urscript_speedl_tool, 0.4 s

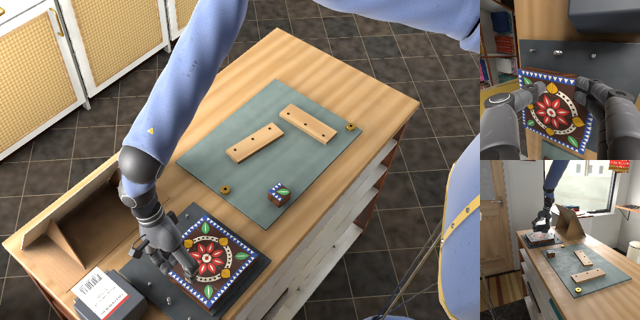R -132 1129 544, 27 93 -23, -72 36 59, 53, tips 0 -38 177, 15 38 178, -15 38 178. Base. Camera 1189, 1 79 61, 100 -1 0

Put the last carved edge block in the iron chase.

speedl(in_tool([-0.002, -0.010, -0.048, -0.42, -0.01, 0.00]), a=5)
rq_move(168)
set_thumb([0.000, 0.000, 0.000])
set_index([0.000, 0.000, 0.000])
set_middle([0.000, 0.000, 0.000])
set_base([0.000, 0.000, 0.000])
